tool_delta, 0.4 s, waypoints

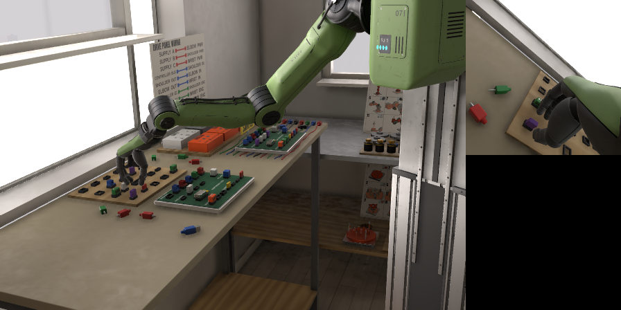R -283 482 1344, 1 100 9, -91 -3 40, 24, tips 15 27 124, 23 66 126, 6 66 125, -10 40 66. Base. Camera 545, -1 30 95, 100 4 0

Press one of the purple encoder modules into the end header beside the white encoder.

R504508514502500499501t500500500r500500500 B500500500
